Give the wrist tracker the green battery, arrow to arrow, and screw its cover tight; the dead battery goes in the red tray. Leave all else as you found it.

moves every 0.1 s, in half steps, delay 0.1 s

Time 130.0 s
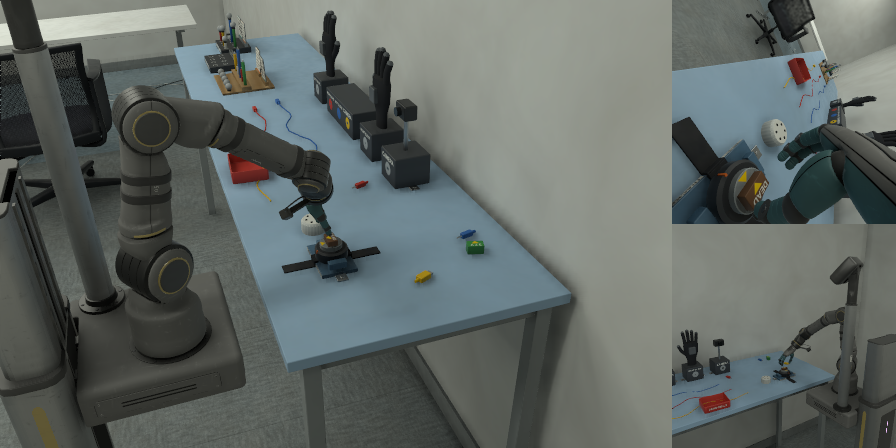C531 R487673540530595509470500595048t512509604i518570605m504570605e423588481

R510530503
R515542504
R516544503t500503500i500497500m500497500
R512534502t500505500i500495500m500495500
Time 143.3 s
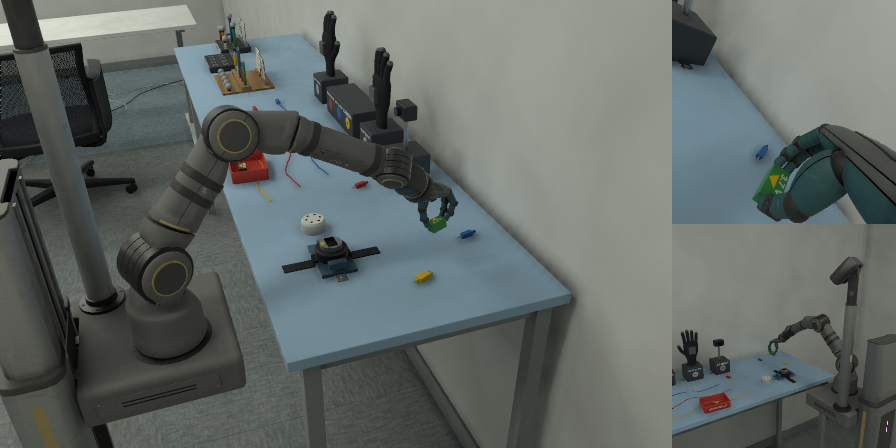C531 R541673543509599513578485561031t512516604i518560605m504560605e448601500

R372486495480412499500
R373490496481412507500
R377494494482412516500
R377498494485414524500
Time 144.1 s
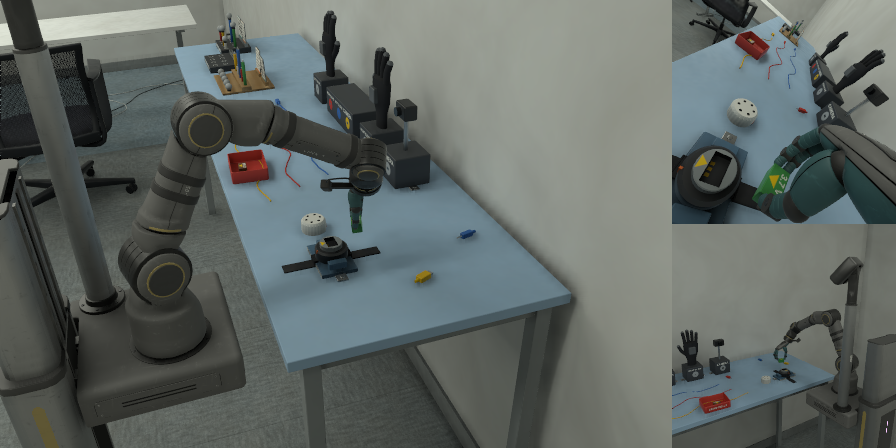C531 R499672542487599497492502600031t512516604i518560605m504560605e442595492

R437520494498454524500e519514521
R461530496500472516500
R483532496
R494522498499494504500
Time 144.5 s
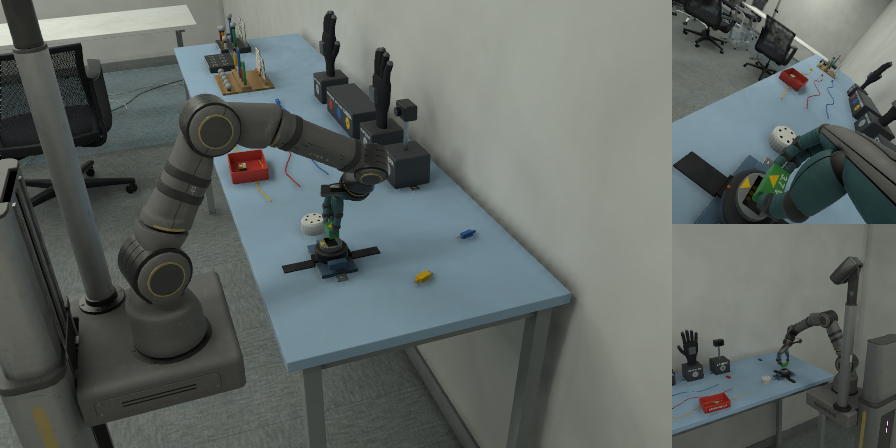C531 R490676541477597493471500596031t513516604i518560605m504560605e445597495

R500510497
hold
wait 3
R501500498501502498500
R500504497502502494500
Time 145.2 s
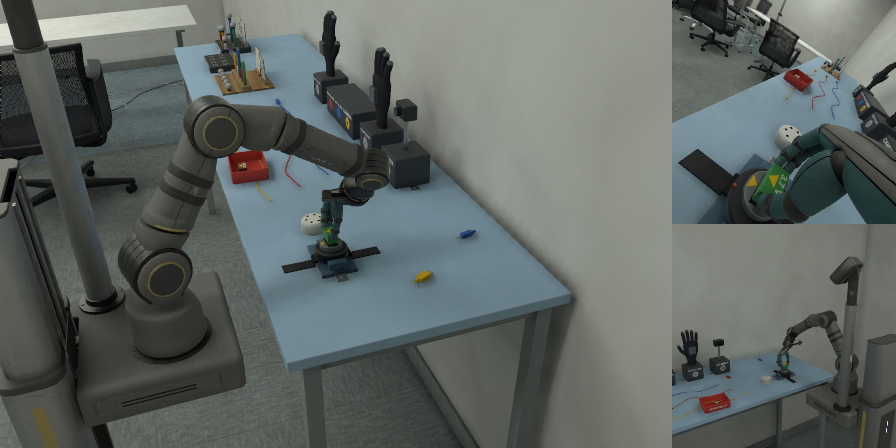C531 R490677541477597492470500595031t513516604i518560605m504560605e446598496

R500506497502502491500
R498506499
R500508500
R500508500
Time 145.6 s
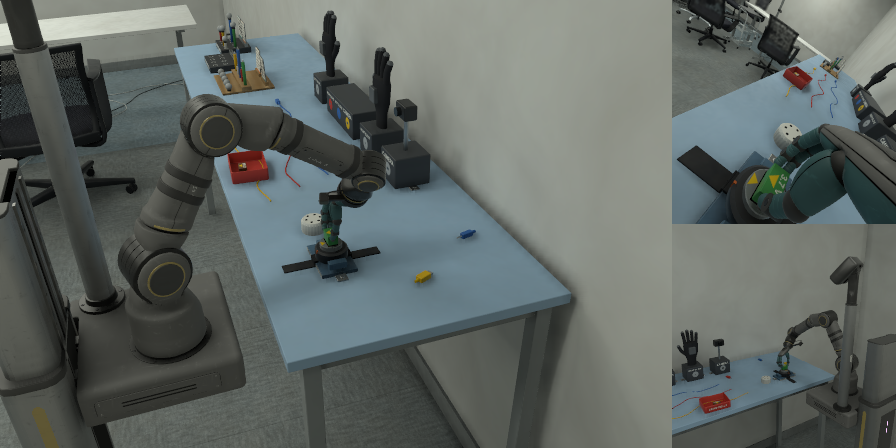C531 R490678541480598494471500596031t513516604i518560605m504560605e445597495

R501508498
R501506498
R501506498
hold
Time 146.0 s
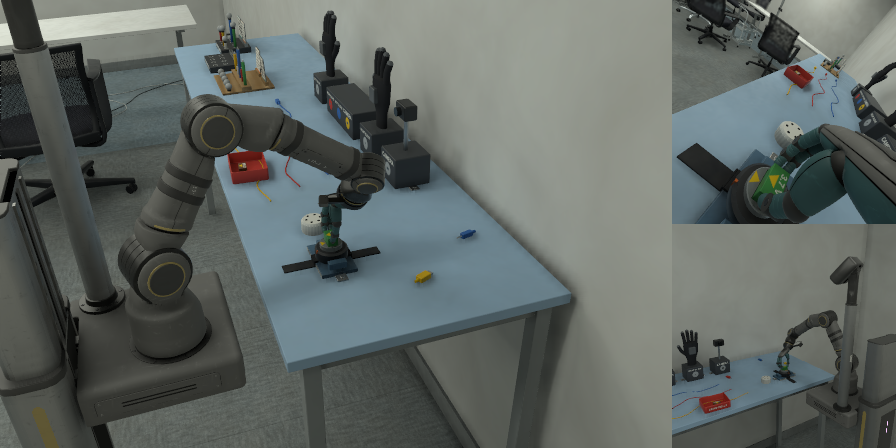C531 R490680541480598494471501596031t513516604i518560605m504560605e445597495

hold
hold
R501504498t503523494i499485496m500492498
R501508498t504533488i499478493m500488496
R501514498t504534488
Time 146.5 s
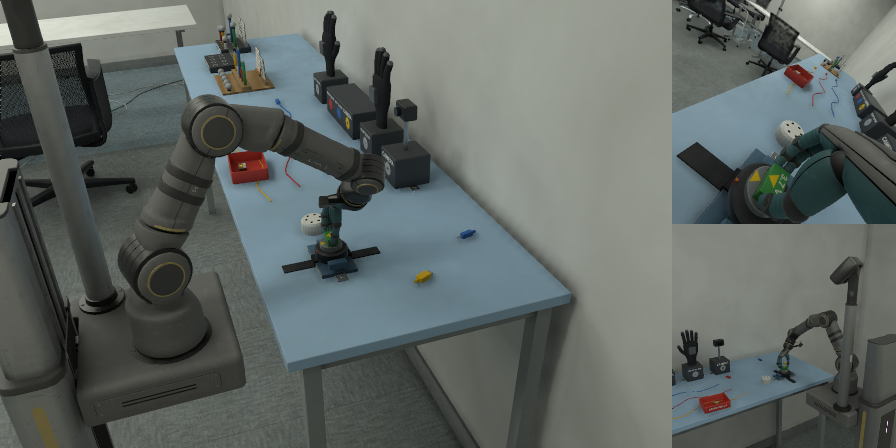C531 R490680541480598494471501596031t513516604i518559605m504560605e445598495

R501518498t504534487i499477492m500488496
R500518500
R500518500
R500516500
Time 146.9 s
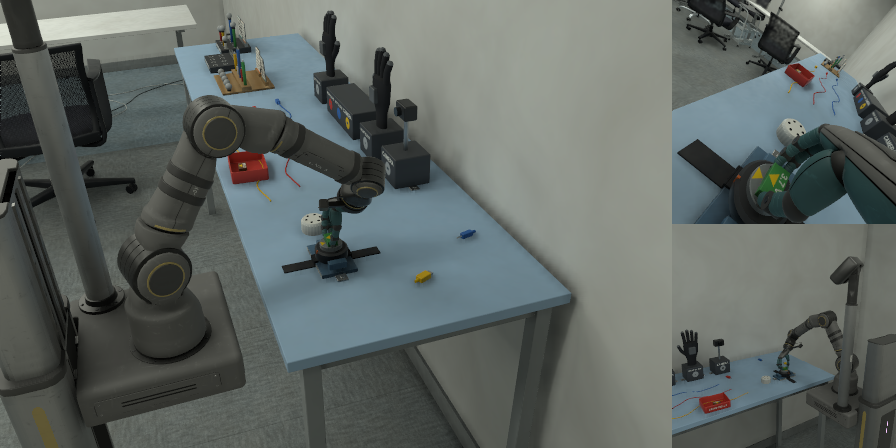C531 R490682541481598494471500596030t514517604i518559605m504559605e446598496

hold
R500510500
R500504500t501526492i499483495m500491498
R500502500t500509499i500494499m500497500
R500500500t500499500i500501500m500501500
Rt500499500i500501500
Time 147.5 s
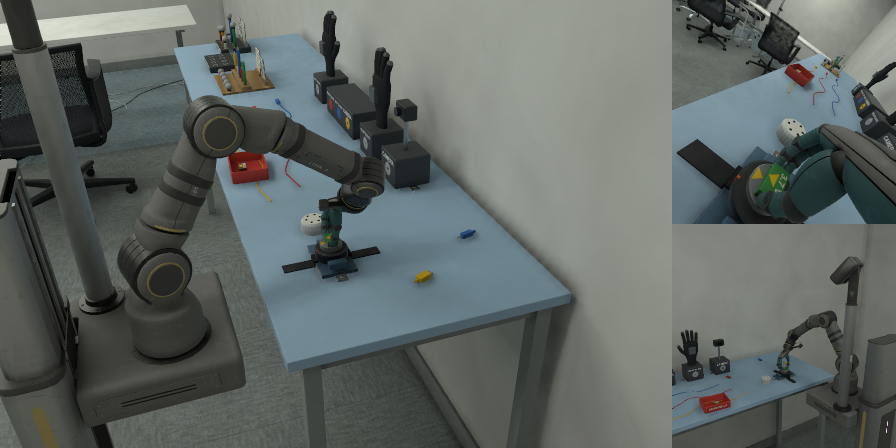C531 R490681541481598494471500596031t514516605i519559605m504560605e446598496

Rt500499500i500502500m500502500
Rt500499500i500502500m500503500
Rt500495500i500506500m500506500
Rt499493500i500508500m500510500
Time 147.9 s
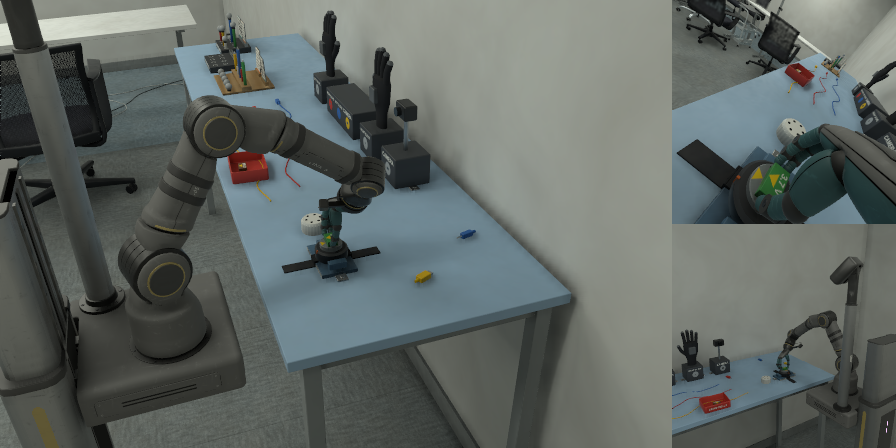C531 R490682541480598494471501596037t514513605i519563606m504563605e446598496

Rt499495500i499507500m500507500
Rt499498500
Rm499500500
R500492497502500494500
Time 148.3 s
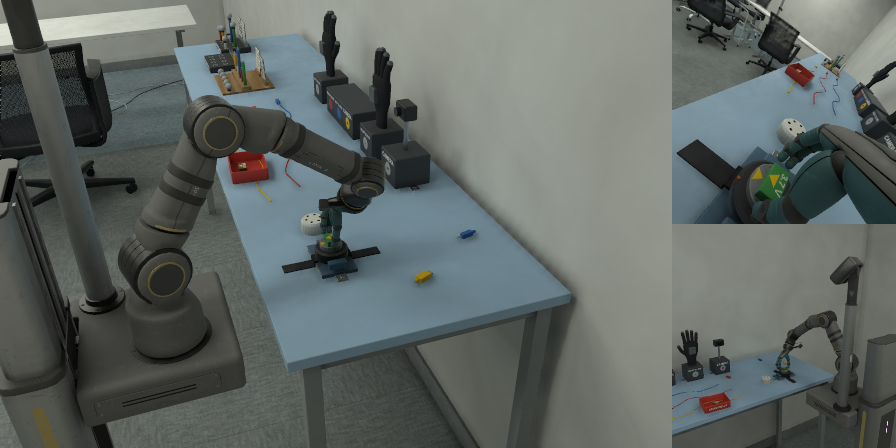C531 R490682541480598494471501596049t513508605i518570606m504570605e446598496

R500480497505500488500i500501500m499501500
R496466502510496475500t500494500i500507500m500507500
R491454511517488464500t500490500i500511500m500511500
R483458530522468461500
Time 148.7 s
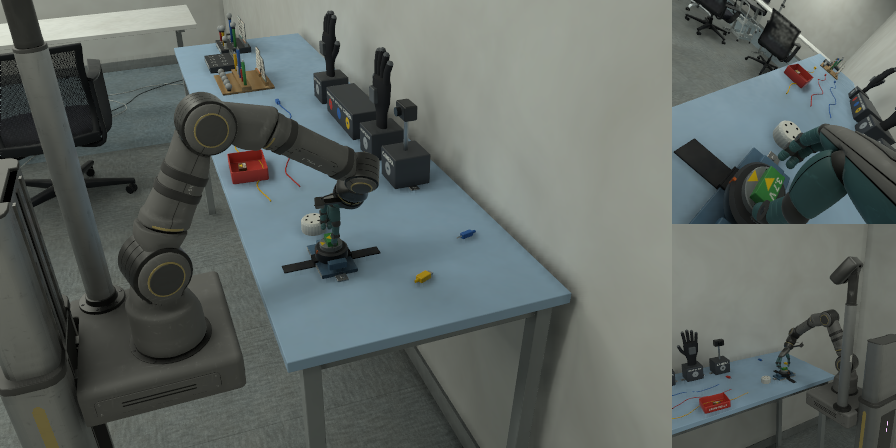C531 R489677542492600498469499595059t513504605i518575606m503575605e440594492

R477472553524444462500
R473492574520426470500
R471504588512414476500
R470514592500412487500
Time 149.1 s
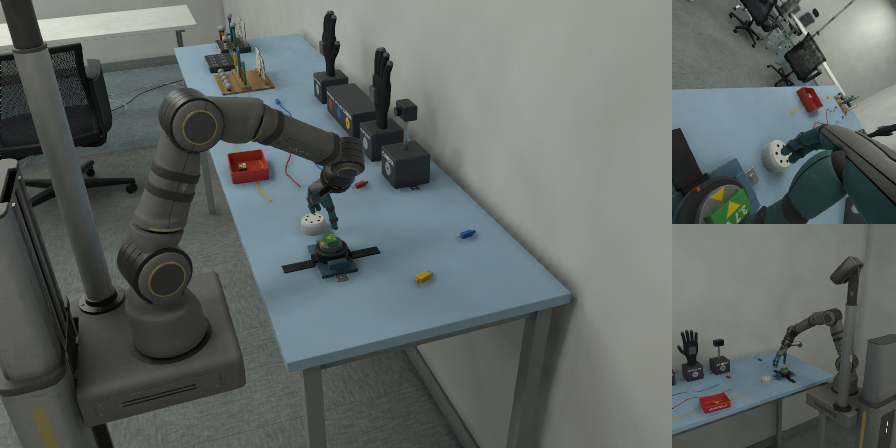C531 R486674553510599511436498577069t513498605i518581606m503580605e439594494

R472522594488412495500
R474526585481420505500
R479526576480430509500
R484522557483446512500
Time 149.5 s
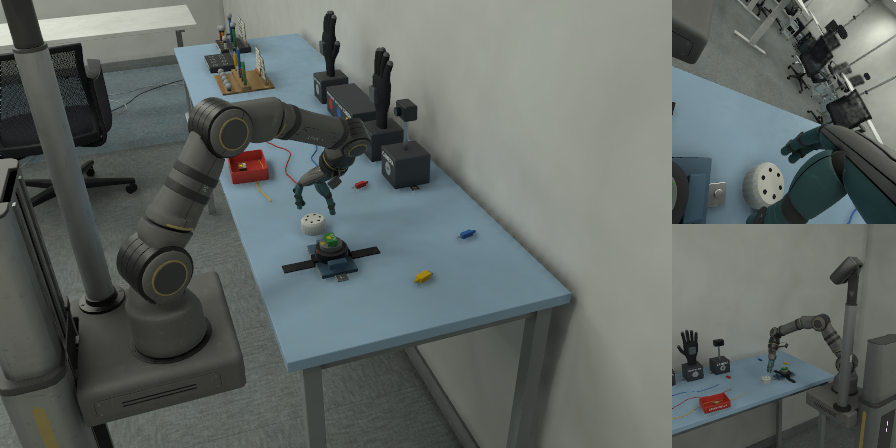C531 R481678568505600506408502538070t513498605i518581606m503580605e449606508

R490516541487460510500
R494510523492476506500
hold
R499500504499496502500
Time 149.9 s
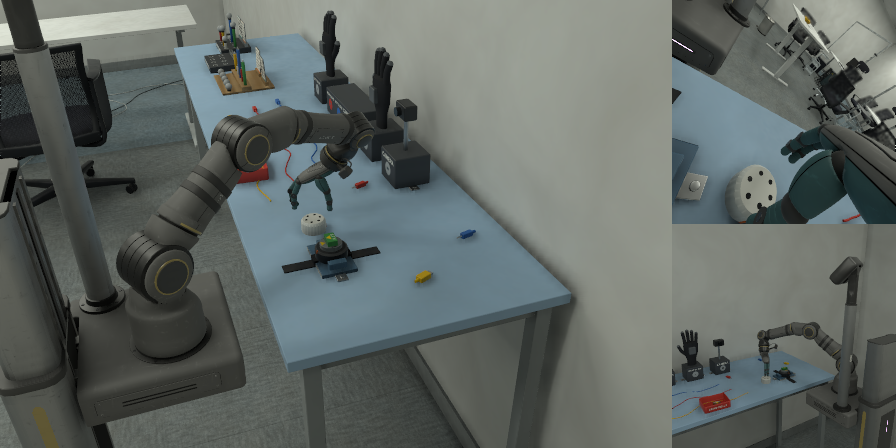C531 R479680573500600500402500520070t513498605i518581606m503580605e453615516

hold
R501498498
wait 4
R503498497
hold
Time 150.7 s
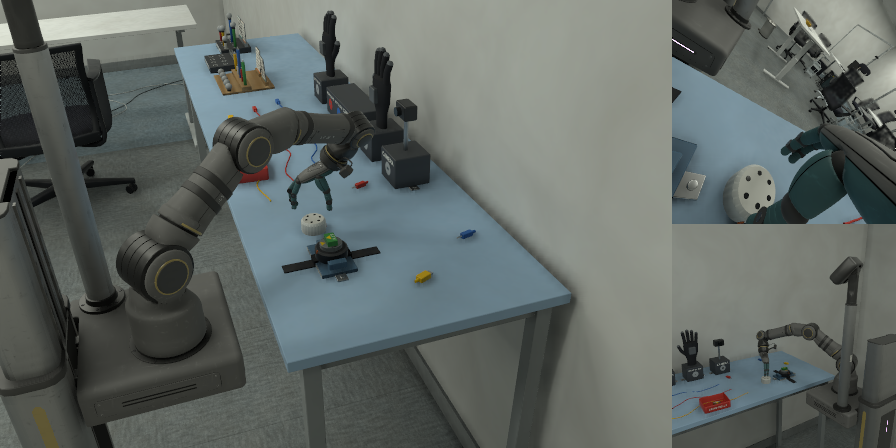C531 R479680573500600500402500520070t513498605i518581606m503580605e453616516

hold
R501500498
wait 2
R501512498
R501526498t500506500i500497500m500498500e498508509
R500542500t500501500i500499500m500499500
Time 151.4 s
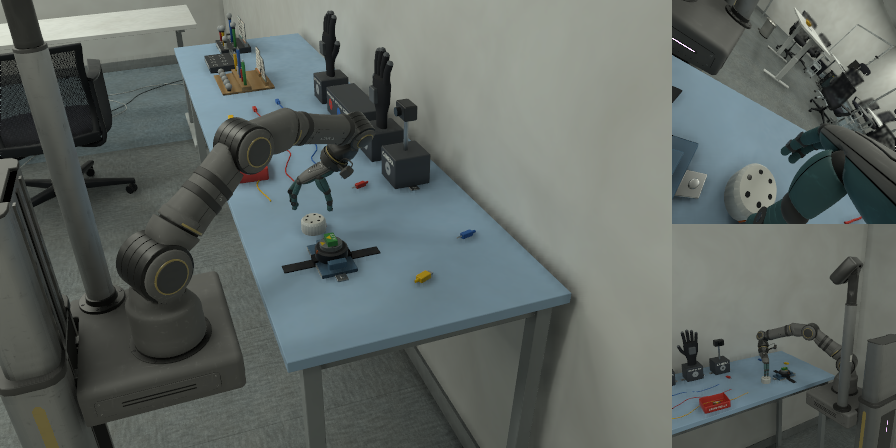C531 R479682573500600500402500520068t513499605i518580606m503580605e454616516

R500550500t500505500i500498500m500498500
R500550500t500512500i500492500m500494500
R498546499t500504500i500496500m500495500
R498530499t500504500i500497500m500495500
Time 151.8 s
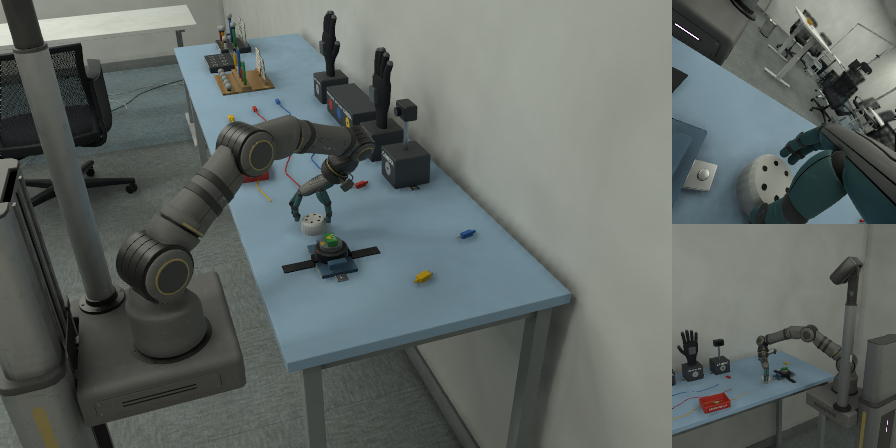C531 R479690574500600500402500520055t513507605i518574606m503575605e454619518

Rt499496500i500502500m500495500
Rm500495500
Rt500502500i500499500m500499500
Rt501513499i500492500m500498500
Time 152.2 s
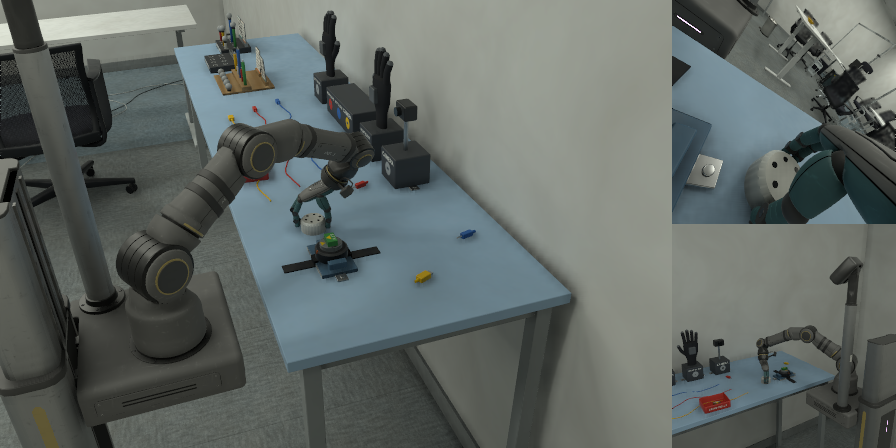C531 R479692574500600500402500520057t513504605i518576606m503571605e455620518

Rt501523497i500486499m500495499
R501490498t501525496i500485499m500491499
R501472498t501522497
R503444497t501524496i499483498m501487498
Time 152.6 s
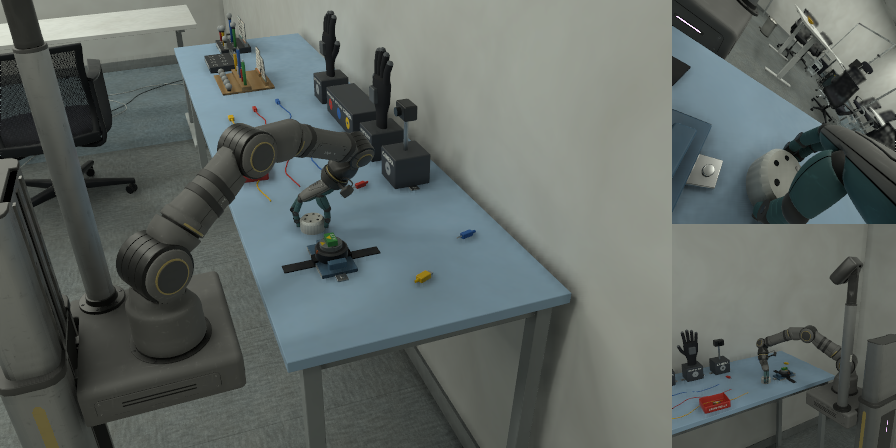C531 R479691574500600500402500520051t513509605i518572606m503572605e454619518

R504416493500498500500
R510406469500488500500t501525495
R519418433500474500500
R533442398500460500500
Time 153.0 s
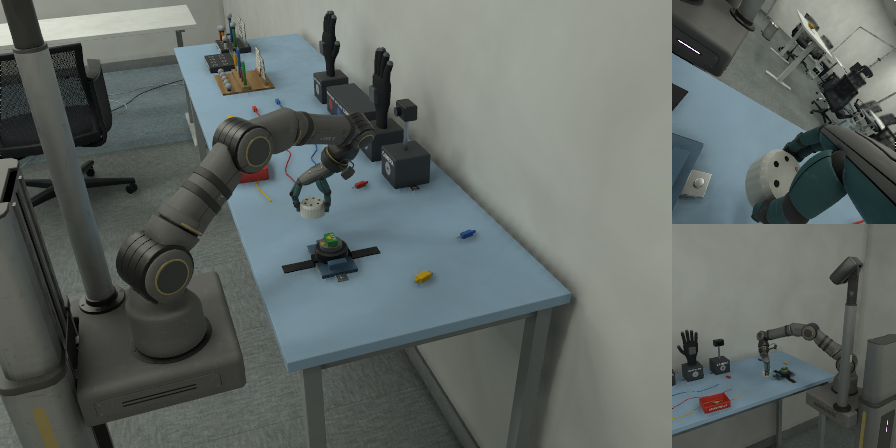C531 R480677569500600500401500514050t513508605i518571605m503571605e453614514

R540466374500450500500
R541484370500446500500e498474467
R537494377499448502500e497478472
R529506402499458502500
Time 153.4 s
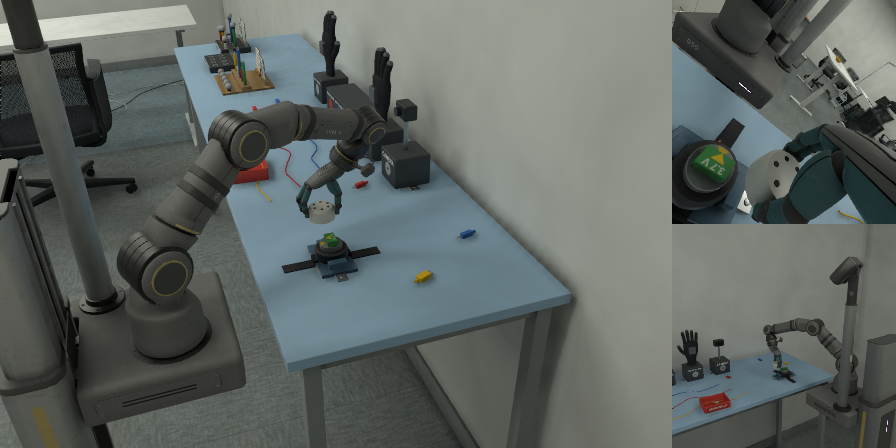C531 R487673549500600501401501485050t513508604i518571605m503571605e453609508

R521522434499474502500
R512526463498486499500
R506520484498494499500
hold
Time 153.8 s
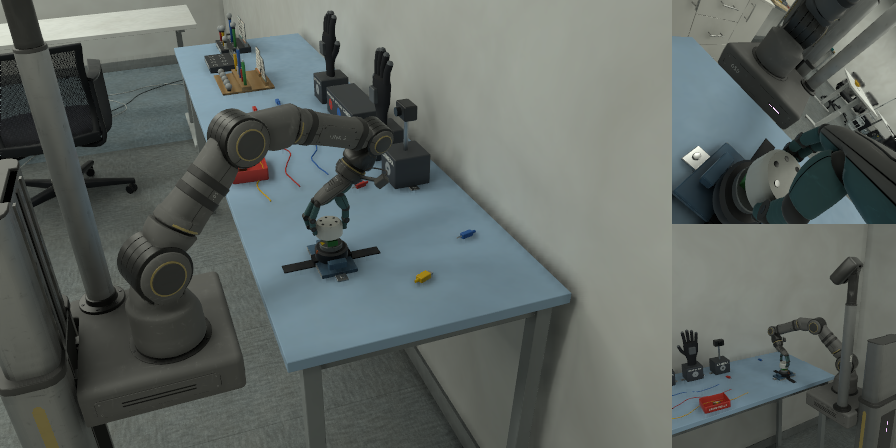C531 R489677541500600500404500474050t513508604i518571605m503571605e453608507

hold
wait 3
R504502498
R508504496
R508510496
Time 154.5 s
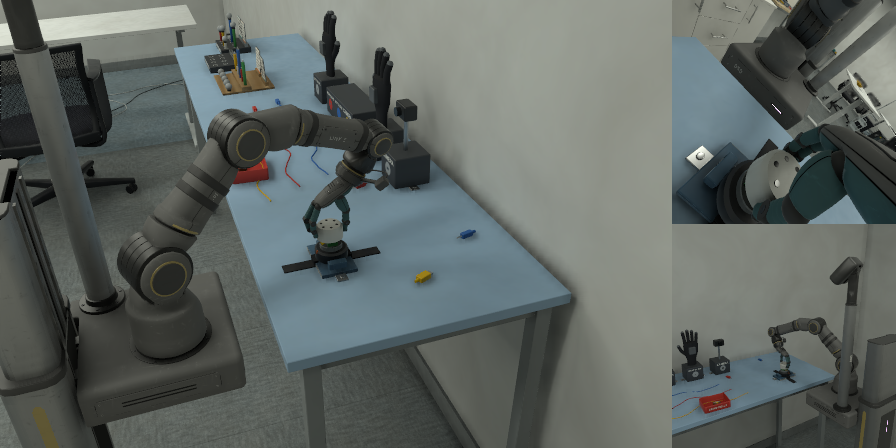C531 R490677541500600500404500473050t513508604i518571605m503571605e454609507

R505514497
R503518497
R501518498
R501516498
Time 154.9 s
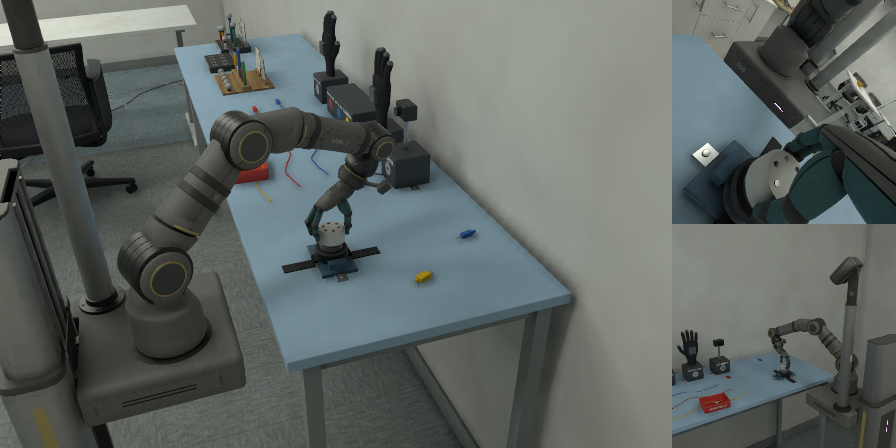C531 R491680540500600500404500473050t513508604i518571605m503571605e454610507

R500512500
R500508500
hold
hold
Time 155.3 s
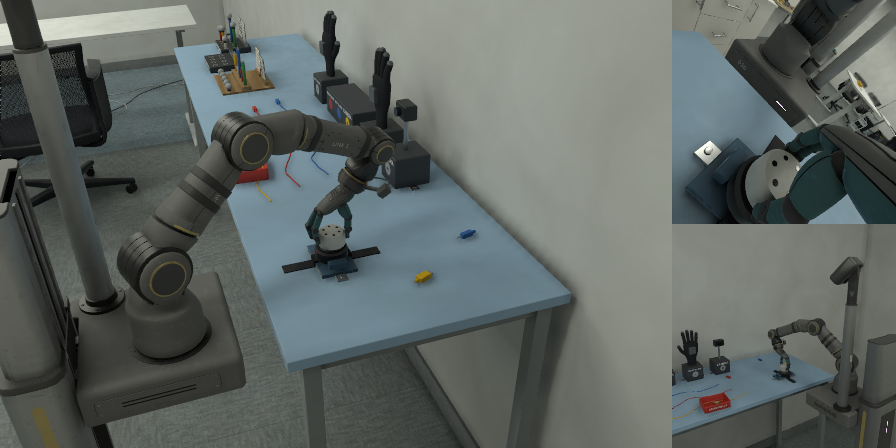C531 R490682540500600500404500473050t513508604i518571605m503571605e455610507

hold
hold
R504500498500522500500
R503500497500546500500
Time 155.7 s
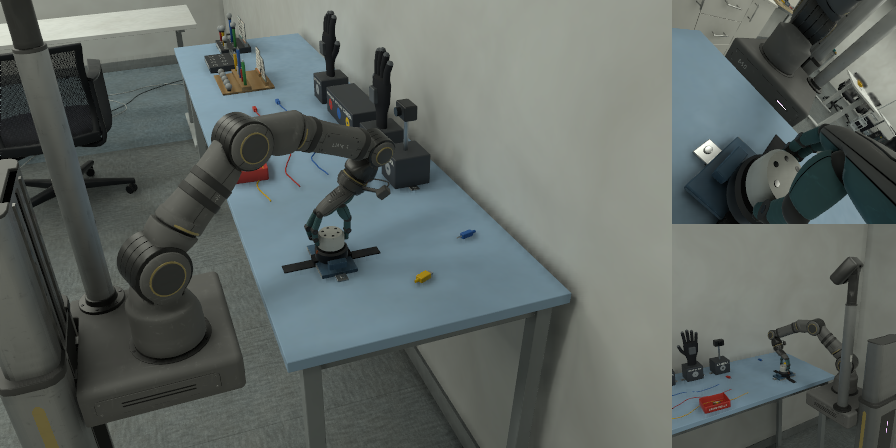C531 R490682540500600500403500476050t513509604i518571605m503572605e455610507

R503500497500582500500
R501500496501608498500
R500500497501626498500
R500500497500634500500e455446454
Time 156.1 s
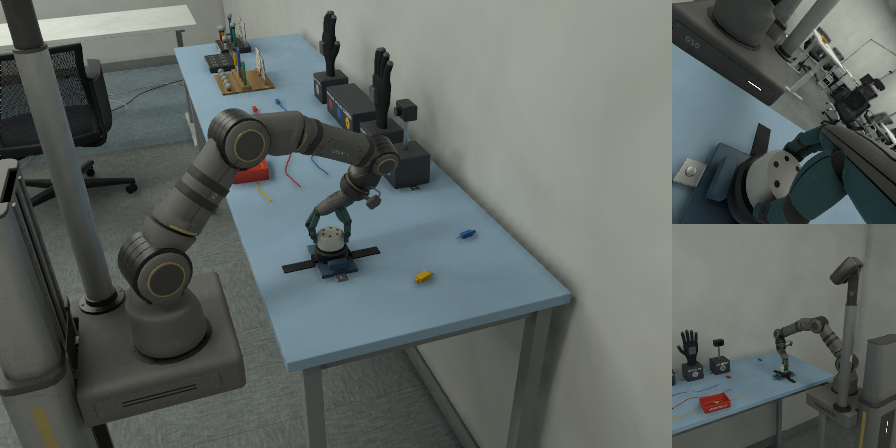C531 R490682540501600500404501529050t512509604i518571605m503572605e453605501

R500500497502636501500
R500500497502636501500
R498500499500636500500
R498500499500634500500
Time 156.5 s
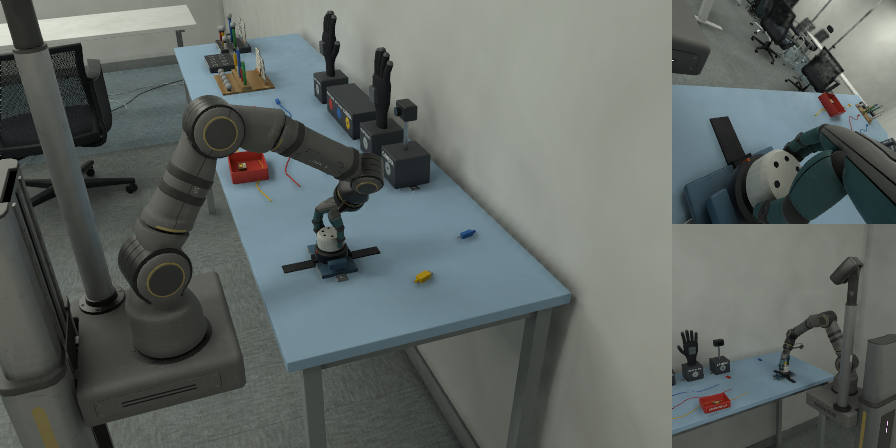C531 R490682540500600500452500588050t512508604i518571605m504572605e442596493

R498500499500634500500
R498500499500632500500
R500500500500620500500
R498500499500608500500
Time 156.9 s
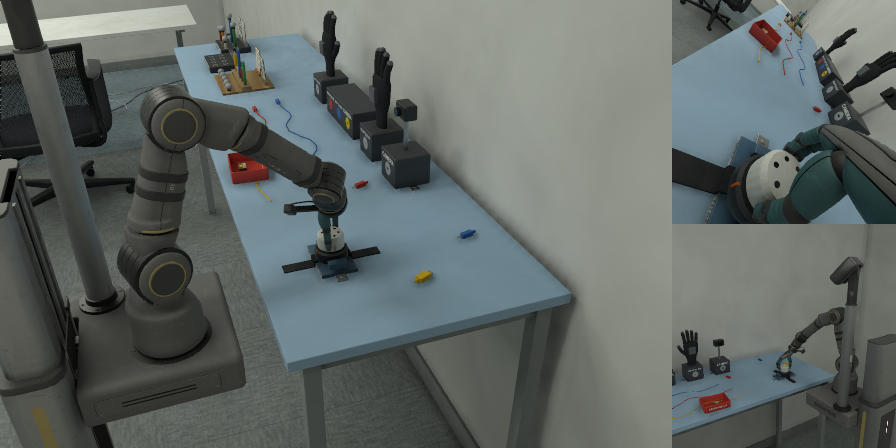C531 R489682541500600499526500596050t512509604i518571605m504572605e429590486

R498502499500594500500
R498500499500574500500
R500500500501556498500
R500500500500544500500
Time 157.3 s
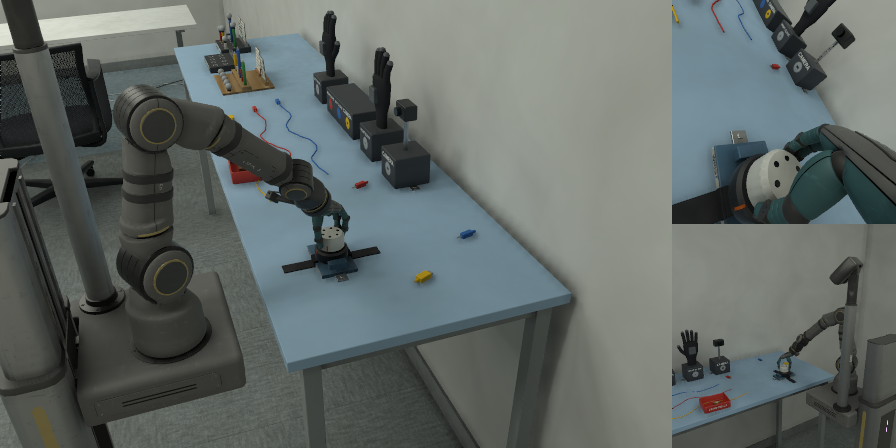C531 R489682541500600500568500574050t512509604i518572605m504572605e423588483

R500500500500540500500
R500500500500538500500
R500500500500538500500
R500500500500544500500
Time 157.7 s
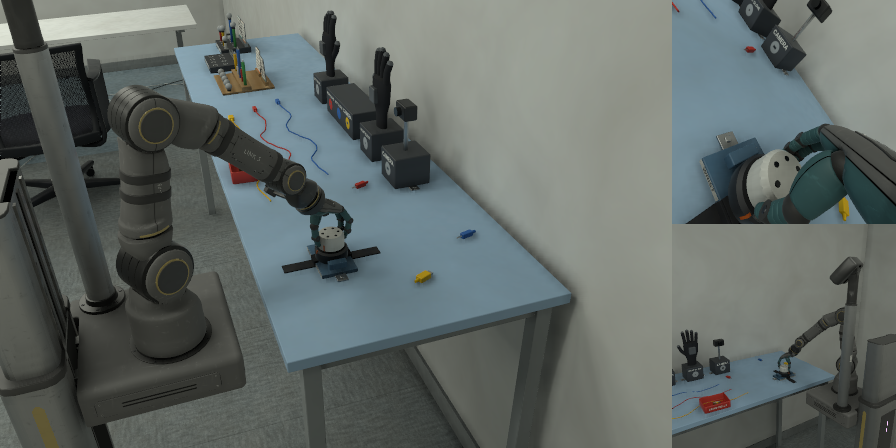C531 R489682541500600501583500556050t512509604i518572605m503572605e422588483

R500500500497558500500t504524496
R503500500498572499500
R503500500497584497500
R504500501497600497500
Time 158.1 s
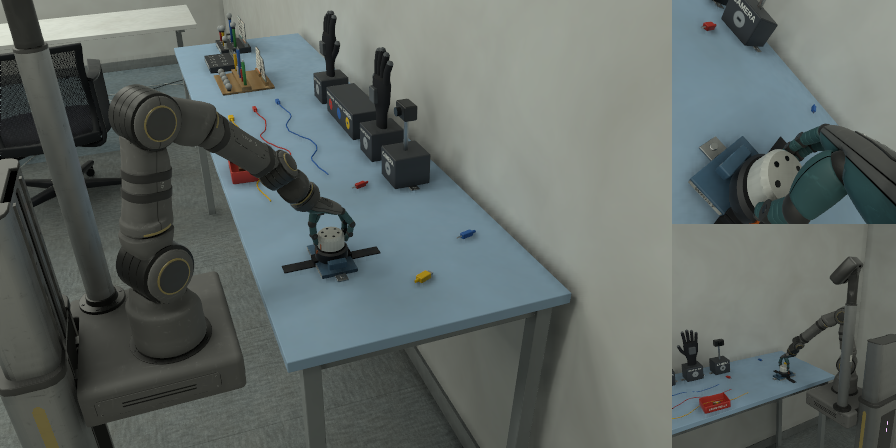C531 R489682541499600501598501522050t513509604i518572605m503573605e423589485

R504500501498616499500
R504500501498628499500
R504500501498634499500
R504500501497634500500
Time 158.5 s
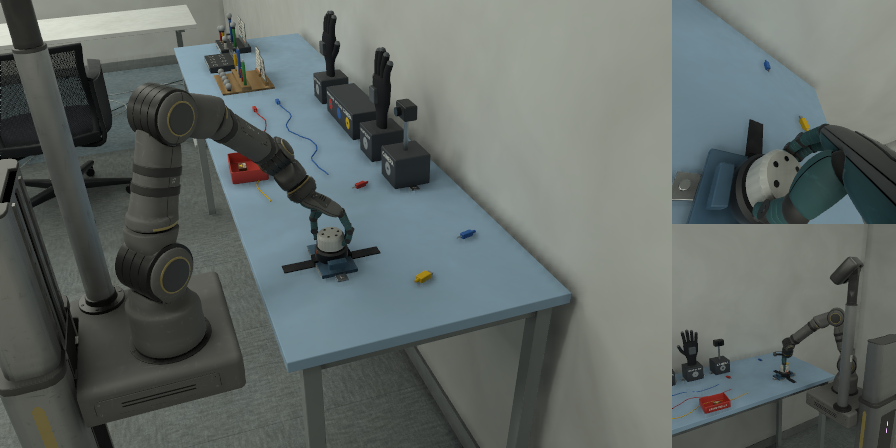C531 R490682541500600501589501454050t513508604i518571605m503572605e429592496

R504500501497634500500
R504500501497634500500
R503500500499634502500
R504500498499634502500
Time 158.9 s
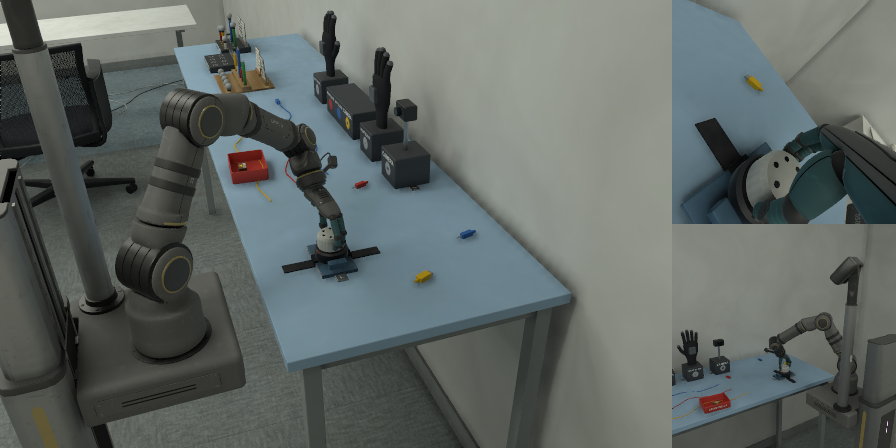C531 R490683541500600501531500405050t513509604i518571605m503572605e437600509

R504500498499630502500
R504500498499614502500
R504500498500592500500
R503500500500558500500
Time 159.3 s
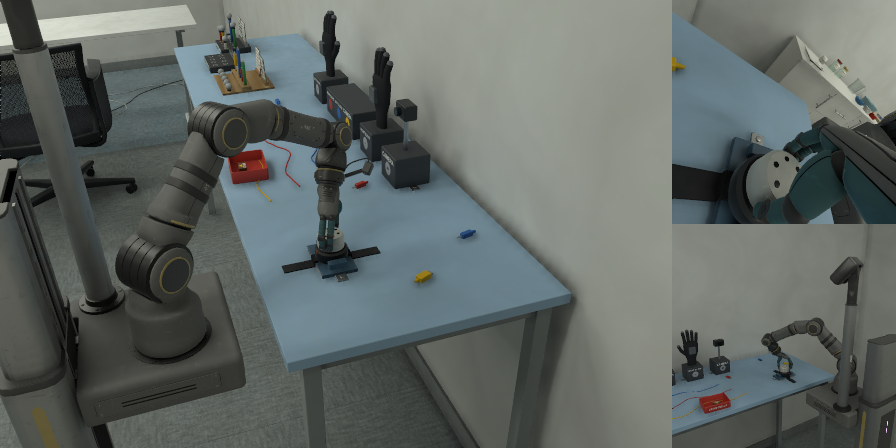C531 R490683541500600500464500407050t513509604i518571605m503572605e445608514

hold
hold
hold
hold
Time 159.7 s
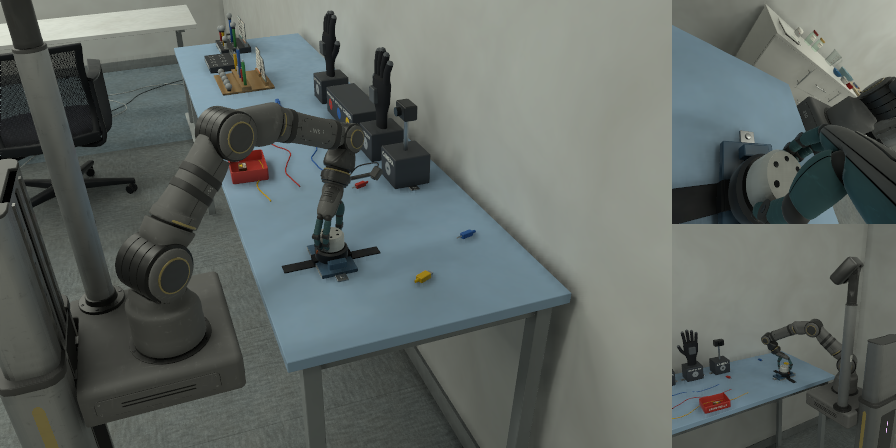C531 R490683541501600500452501412050t513508604i518571605m503572605e447609515

R501500498500500500500
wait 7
Rt501523497i499486499m500489498
R503500500t500510499i500494500m500495499
R500500500499498502500t500499500i500501500m500501500
R498500499499494502500
R498500499500474500500t500498500i500501500m500501500
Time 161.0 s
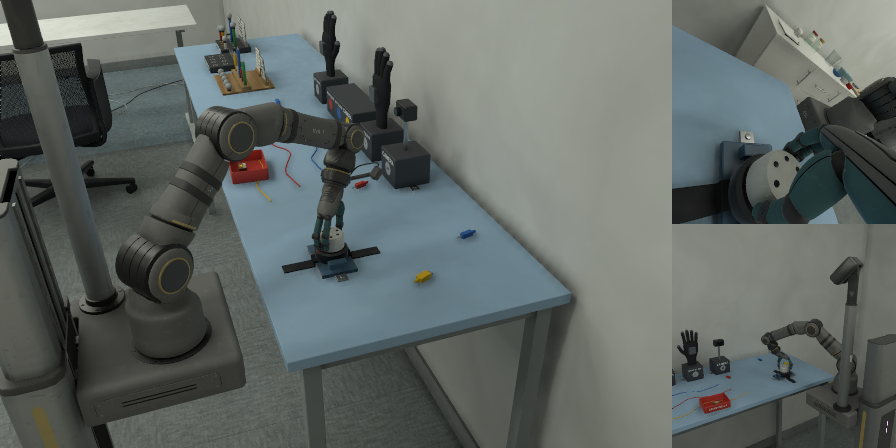C531 R490683541500600500453500412054t513507604i518573605m503573605e447609515

R498500499502450501500t500498500i500502500m500502500
R498498499502418501500t500497500i500504500m500504500
R500498497500390500500t499490500i500509500m500509500
R501498498500372500500t499492500i500507500m500507500
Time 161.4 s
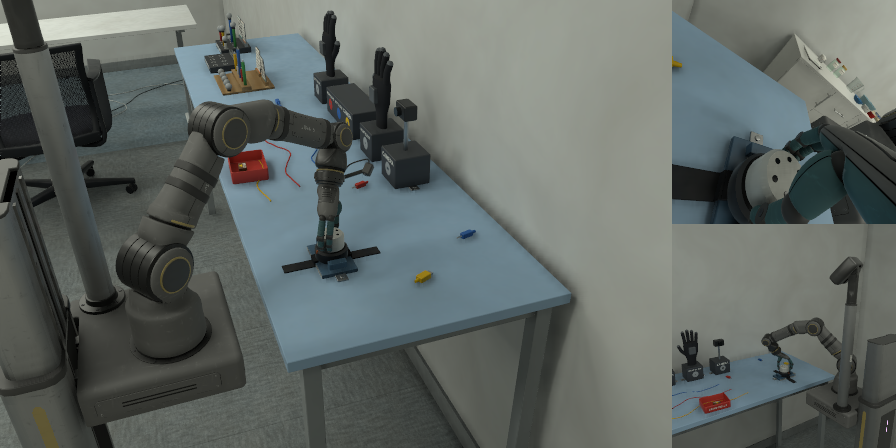C531 R490683541500600500492500400062t513502605i518577605m503577605e442605513

R501498498500364500500t499495500i500503500m500504500
R500498500500362500500
R498498499500362500500
R498498499500364500500t500501500
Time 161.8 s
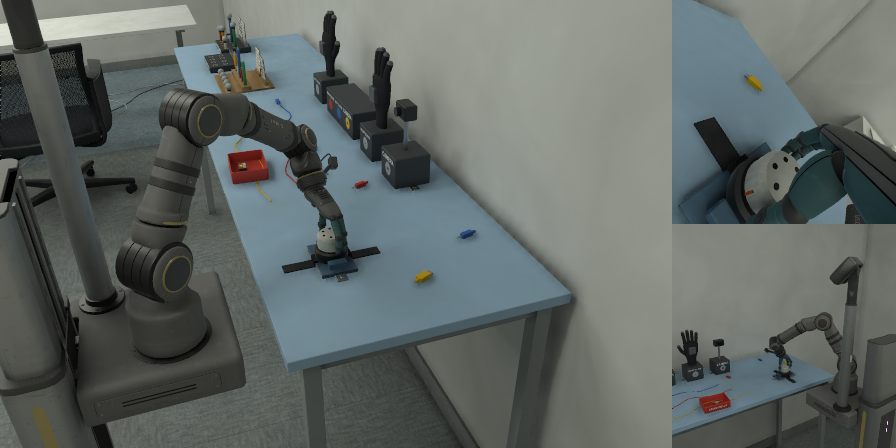C531 R490683541500600500565500424071t512497605i518581605m503581605e432595503

R498500499500364500500
R500500500500364500500
R498500499500366500500
R498498499501388498500
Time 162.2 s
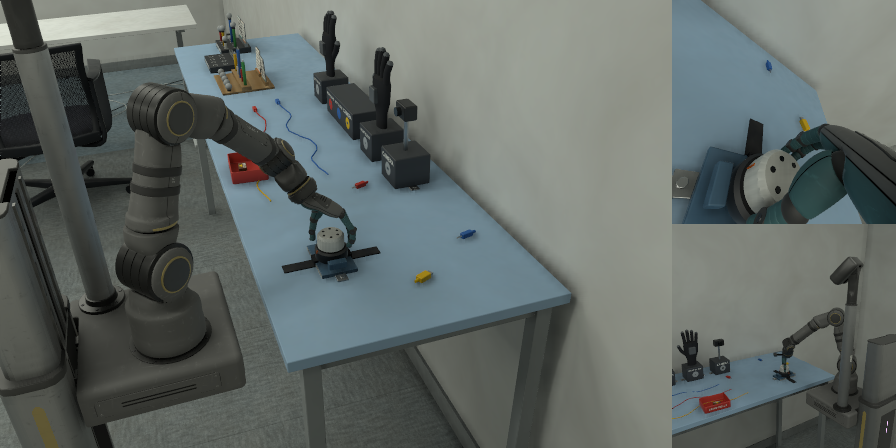C531 R490683541499600500600501494070t513498605i518580605m503581605e425590490

R500498497501412498500
R500500500502430501500
R500500500502438501500
R503500500502442501500
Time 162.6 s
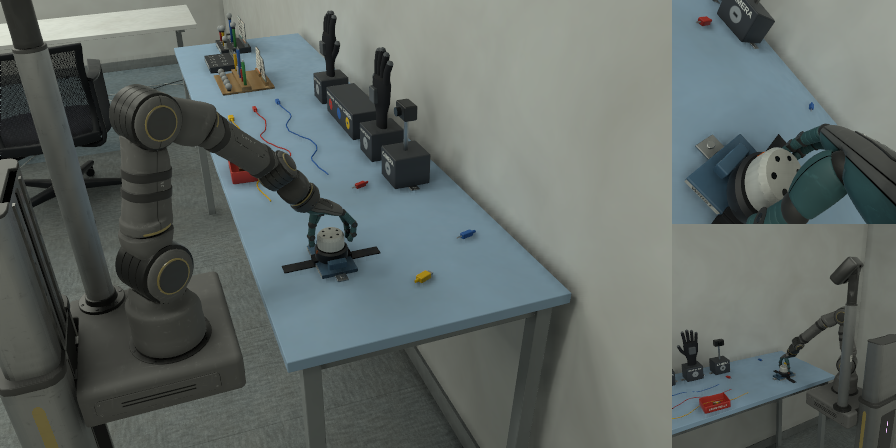C531 R489683541499600500592501540070t513498605i518580605m503581605e422588484

R504498498501450498500
R504498498500456497500
R503498500500460497500
R503500500500462500500
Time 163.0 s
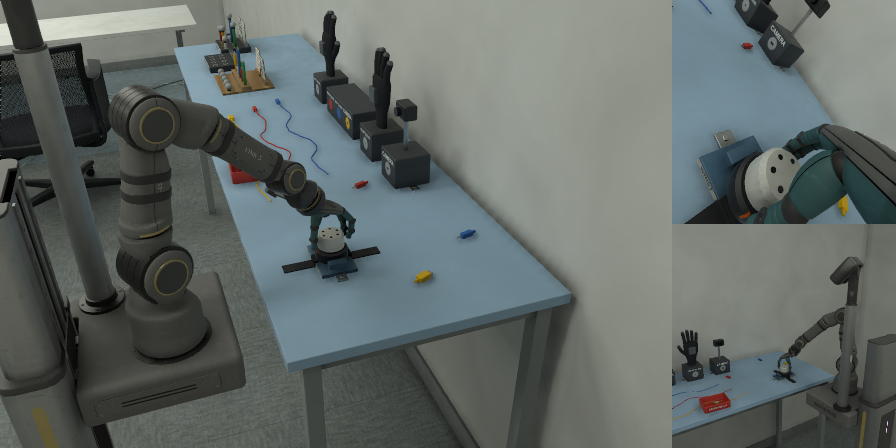C531 R490683540500600500578500563070t513498605i518580605m503581605e423588483

R503500500500460500500
R502498501500460500500
R502498501500452500500
R502498501502426501500
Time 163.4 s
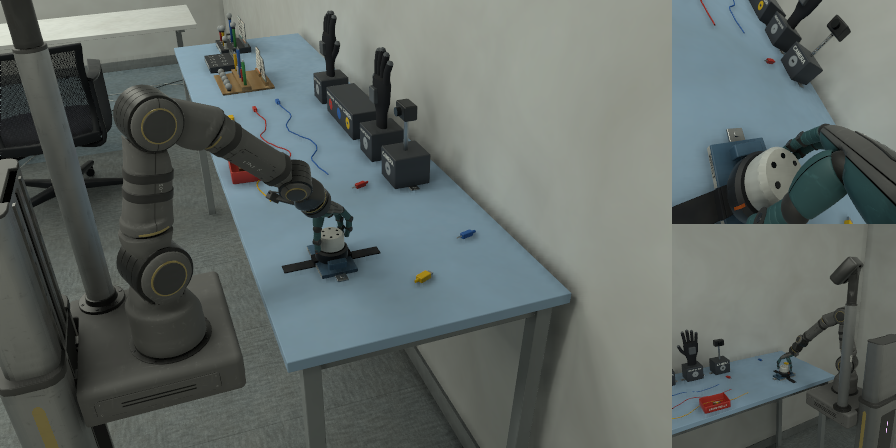C531 R490683540500600499561501579070t513498605i518580605m503581605e424589483

R502498501502396501500
R503498503503374500500
R503498500503364500500
R501500498503362500500
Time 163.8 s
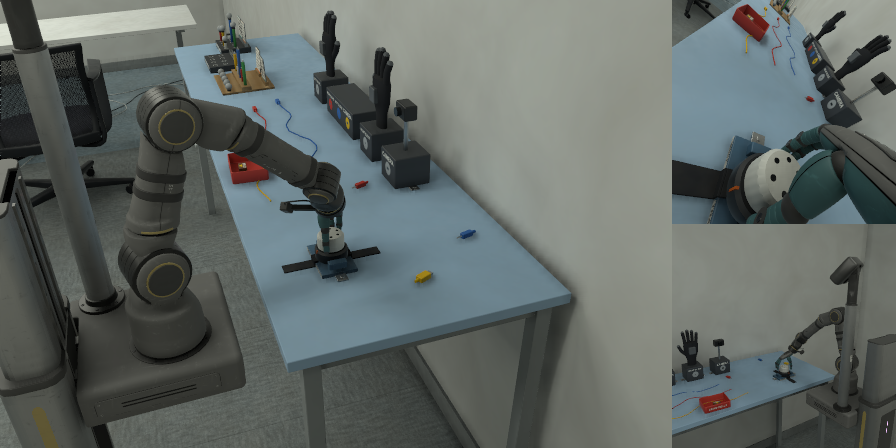C531 R490683541500600499501501600070t513498605i518580605m503581605e435591488

R500500497502366501500t500503500i500497500m500497500
R500500497502382501500t500505500m500498500
R500500497500406500500t500513501i499492501m500495500
R500500497500442500500t500503500i500498500m500498500
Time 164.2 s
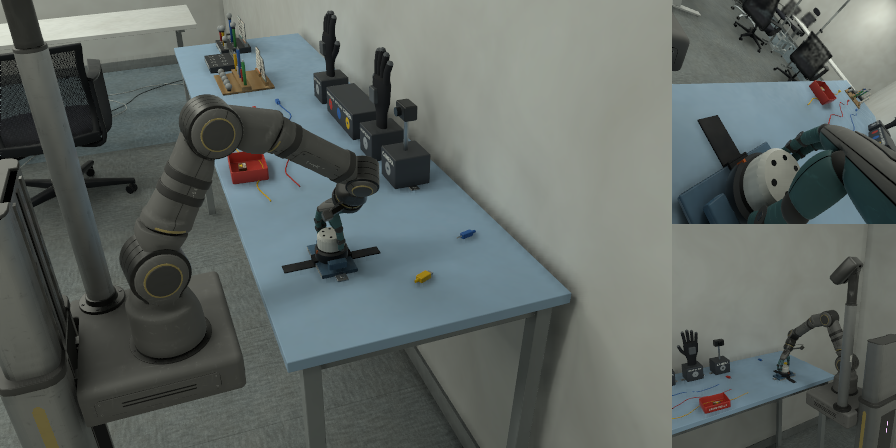C531 R490683541500600500436500576062t513503605i518577606m503579605e447598494

R500500497500472500500t500498500i500501500
Rt500494499
hold
Rt500498500
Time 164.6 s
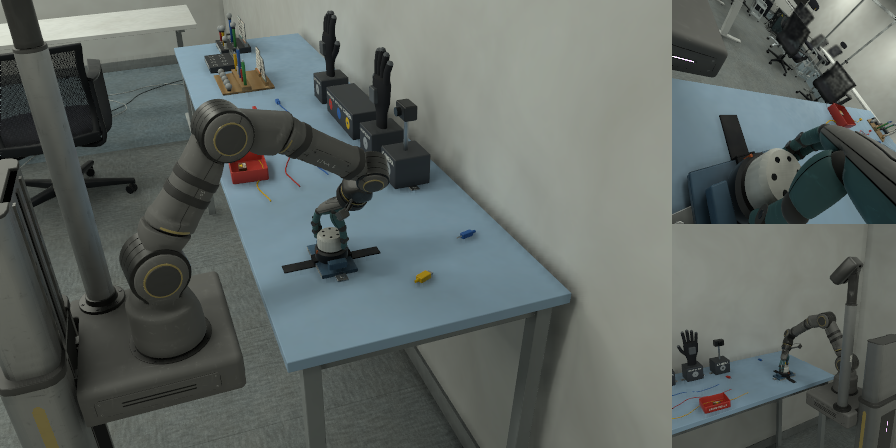C531 R490683541500600500426500568064t513501604i518578606m503577605e449600495

hold
hold
R500498500
hold
hold
R500500500
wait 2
Rt500502500i500498500m500497500
Rt500504500i500496500m500495500
hold
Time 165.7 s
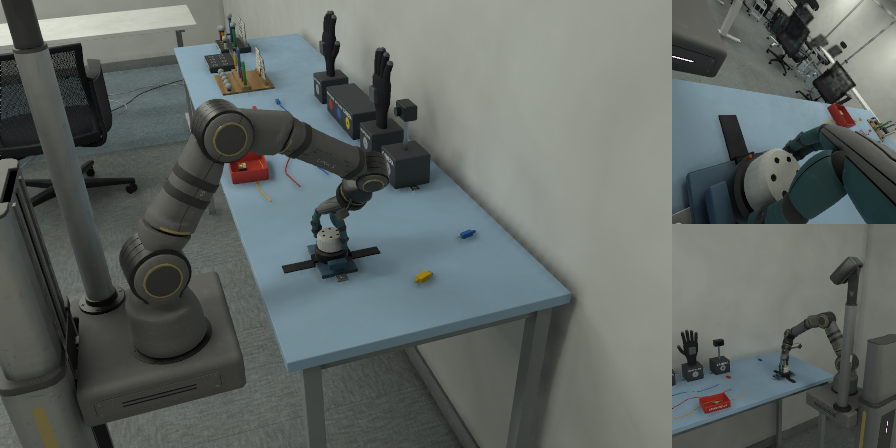C531 R490683541500600500427500568061t513502605i518576606m503575605e449600495

Rt500504500i500496500m500495500
Rt500504500i500496500m500495500
Ri500496500m500495500
Rt500499500i500496500m501500500
Rt500509500i500495500m500497500
Rt502527496i499485498m500491498
Rt503542489i499475495m500485496
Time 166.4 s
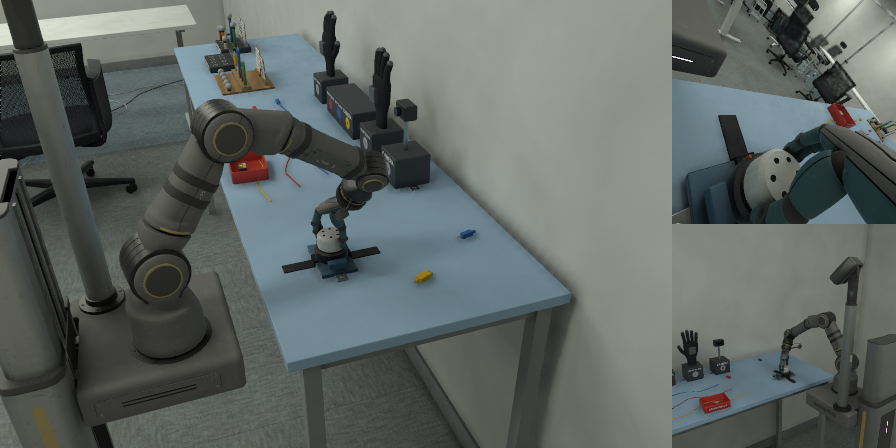C531 R490683541500600500427500568051t513506605i518571606m503570605e449600495

R501498498500504500500t504543487i499473494m501485496
R500498500500522500500t504543486i499471493m501482496
R500498500500546500500t504543486
R498498499500580500500
